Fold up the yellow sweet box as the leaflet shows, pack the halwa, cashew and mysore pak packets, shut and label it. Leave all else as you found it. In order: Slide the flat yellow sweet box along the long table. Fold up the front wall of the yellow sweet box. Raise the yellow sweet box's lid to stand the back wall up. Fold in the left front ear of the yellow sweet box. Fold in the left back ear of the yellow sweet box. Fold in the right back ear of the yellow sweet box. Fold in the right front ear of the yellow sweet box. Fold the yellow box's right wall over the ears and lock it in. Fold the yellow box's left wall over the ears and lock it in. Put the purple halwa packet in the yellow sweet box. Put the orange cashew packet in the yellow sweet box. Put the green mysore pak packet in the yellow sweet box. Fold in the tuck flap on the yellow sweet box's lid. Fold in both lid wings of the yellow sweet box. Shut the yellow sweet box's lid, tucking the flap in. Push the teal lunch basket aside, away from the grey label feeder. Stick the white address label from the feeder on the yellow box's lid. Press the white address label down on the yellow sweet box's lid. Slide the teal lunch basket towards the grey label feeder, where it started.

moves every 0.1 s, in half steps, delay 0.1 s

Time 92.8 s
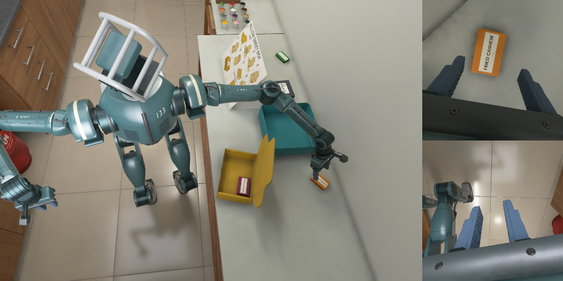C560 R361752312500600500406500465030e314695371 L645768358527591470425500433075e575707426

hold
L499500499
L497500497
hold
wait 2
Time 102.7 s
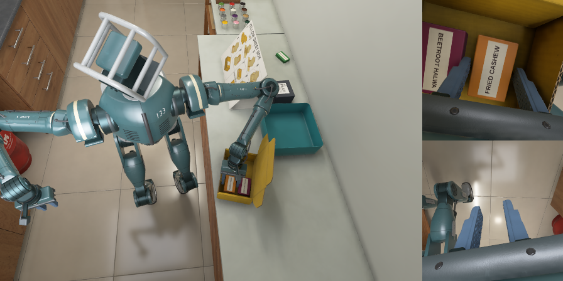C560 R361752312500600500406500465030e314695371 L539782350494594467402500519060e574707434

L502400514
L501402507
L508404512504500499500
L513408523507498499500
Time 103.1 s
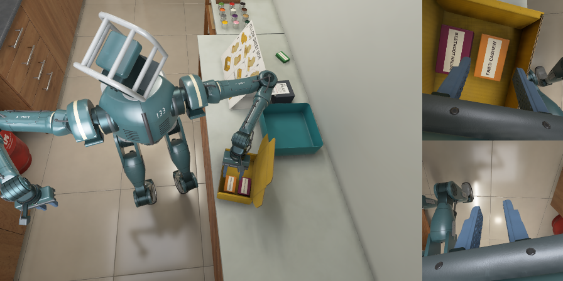C560 R361752312500600500406500465030e314695371 L539761352494594467402500519060e572704440

L513414539510496499500
L515420553513496499500
L519430566514496498500
L521440575514496498500
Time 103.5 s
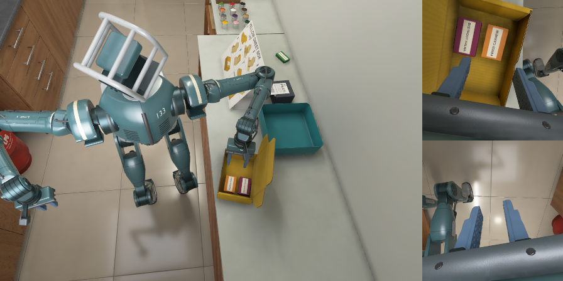C560 R361752312500600500406500465030e314695371 L543741363496597475401500516060e569703447

L529460584513494499500e471508563
L537478593510494499500e454514578
L537488599510494499500e443518583
L531488598510494499500e440518577
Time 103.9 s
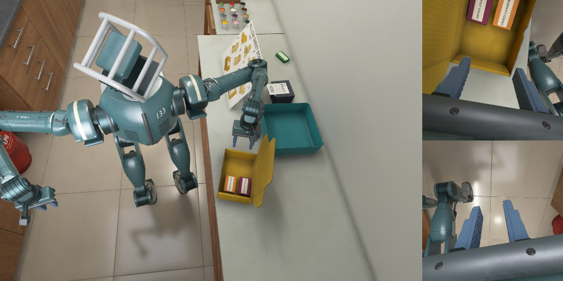C560 R361752312500600500406500465030e314695371 L549735380498598481401500513060e560705463

L530488597510494499500e433506575
L530488591510494499500e429486571
L519492558e452482545
Le482490516
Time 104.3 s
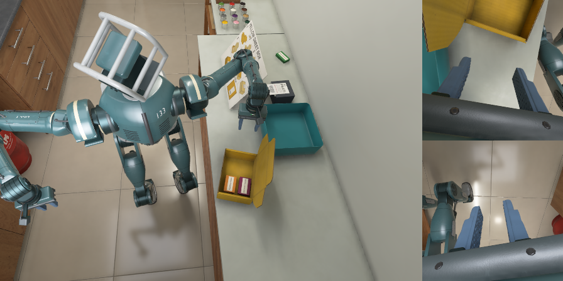C560 R361752313500600500406500465030e314694371 L556732399499599487400500508060e547704477

hold
hold
L500500500
hold
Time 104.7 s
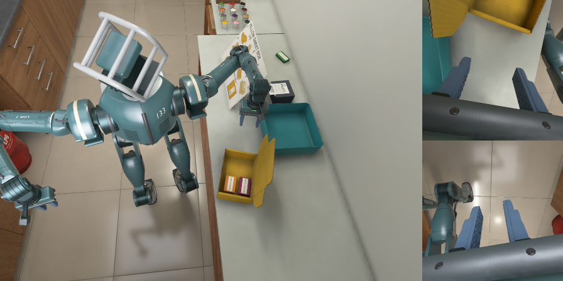C560 R361752313500600500406500465030e314694371 L556732400499599488400500508060e547704477

B497501501
B489504504
B477508508
B465512512
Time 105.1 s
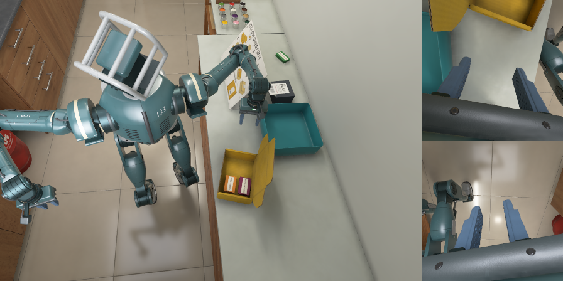C560 R362753316500600501407500464030e315694374 L556732406499599488400500507060e546704483

B455516515
B447518517
B441520519
B439520520
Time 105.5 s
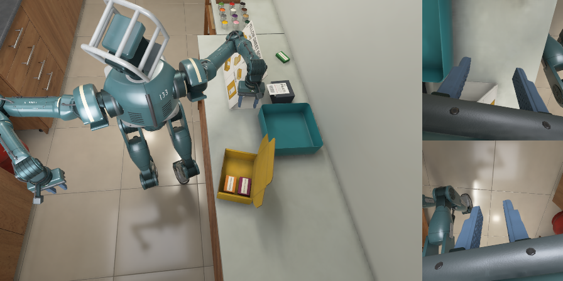C560 R366752335500600500409500459030e315694391 L555732435499599488400500502060e541704511

B439520521
B442519520
B447518518
B454516515
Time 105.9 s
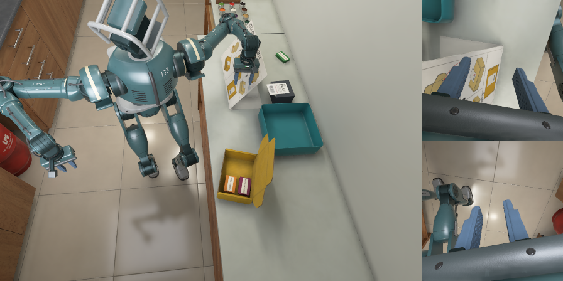C560 R369752358500600500411500454030e315694410 L552732468500599488400500496060e533704543

B464513512
B476509508
B488504504
B494502502
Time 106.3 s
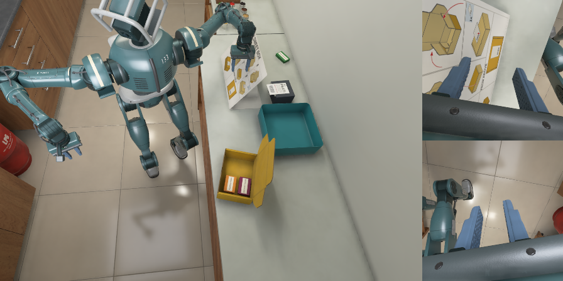C560 R370752369500600500413500451030e315694419 L550732484501599487400500494060e530704558

B489505504
B478512508
B466518513
B457523516
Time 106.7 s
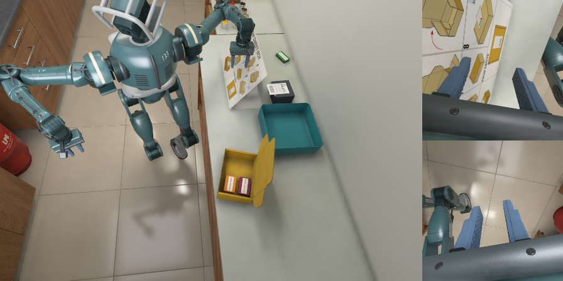C560 R372753376500600500414500450030e316694426 L549732495501599488400500492060e528704569

B449526518
B444529520
B442530521
B443529521
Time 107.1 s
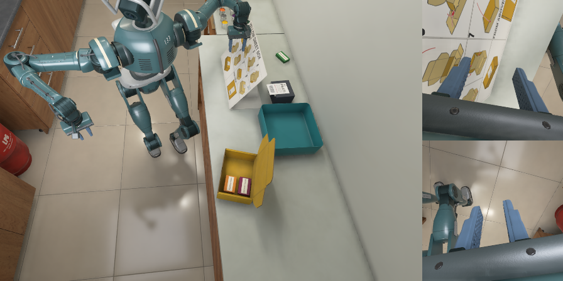C560 R377752399500600500417500445030e318694445 L547732528501599488401500486060e521704601

B446528519
B451525518
B458522515
B467517512
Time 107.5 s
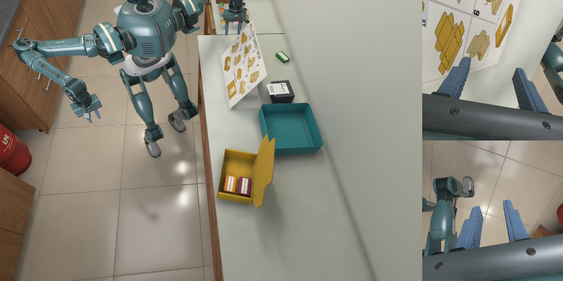C560 R380752420500600500420500440030e319694463 L543732558502599488402500481060e513704629

B478511508
B490505504
hold
hold
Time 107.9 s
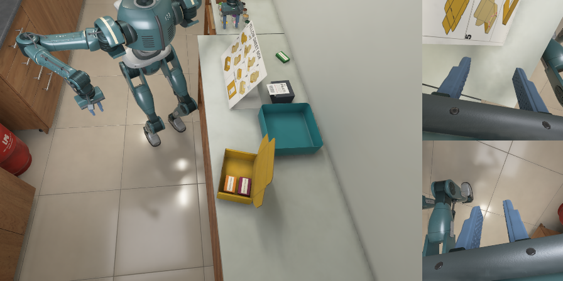C560 R381752426500600500421500439030e319694468 L541732566502599488402500479060e510704637

hold
hold
hold
hold
L521500532496500498514e459490515
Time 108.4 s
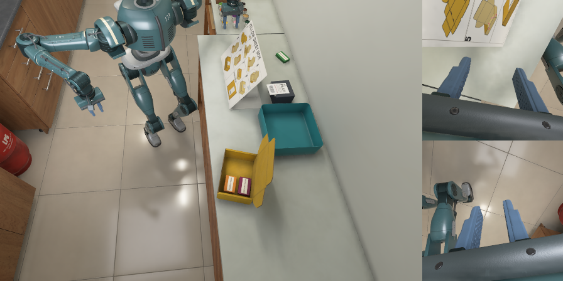C560 R381752425500600500421500439030e319694468 L542732566502599488402500479060e510704637

L543502566490502498500e432490520
L553502581490502498500e438506520
L558504577490502498500e463518509
L567510564489500497500
